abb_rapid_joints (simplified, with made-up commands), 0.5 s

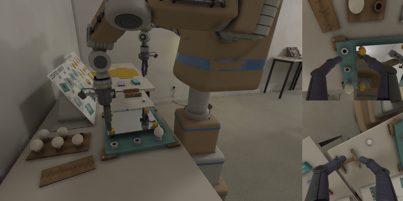R joints 122 70 -124 142 -80 3 88, 241 -380 171, 0 0 -100, 33 95 0, 31, tips 0 -24 146, 0 24 147. L joints 97 11 -115 83 -67 12 -99, 411 147 109, -4 -1 -100, 14 -99 1, 52, tips 0 34 146, 0 -34 146. Torso joints 551. Base. Camera 309 679 425, -10 -91 -39, -99 10 1
T_ROB_R: MoveAbsJ [122.0,70.2,-124.1,141.6,-79.6,2.6,87.6], v10, fine, tool0;
T_ROB_R: g_MoveTo 31.2;
T_ROB_R: Set_thumb [0.0,-24.1,146.0];
T_ROB_R: Set_index [0.0,23.7,146.7];
T_ROB_L: MoveAbsJ [97.4,10.9,-115.1,83.0,-67.0,11.8,-99.4], v10, fine, tool0;
T_ROB_L: g_MoveTo 51.5;
T_ROB_L: Set_thumb [0.0,34.4,146.4];
T_ROB_L: Set_index [0.0,-33.7,146.1];
Set_torso [550.7];
Set_base [0.0,0.0,0.0];

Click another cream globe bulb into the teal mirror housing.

T_ROB_R: MoveAbsJ [122.1,70.3,-124.0,141.7,-79.7,2.7,87.6], v10, fine, tool0;
T_ROB_R: Set_thumb [0.0,-23.6,146.1];
T_ROB_R: Set_index [0.0,24.1,146.5];
T_ROB_L: MoveAbsJ [96.8,4.5,-125.6,60.8,-52.8,14.4,-134.9], v300, fine, tool0;
T_ROB_L: g_MoveTo 51.3;
T_ROB_L: Set_thumb [0.0,34.4,146.5];
T_ROB_L: Set_index [0.0,-34.1,146.0];
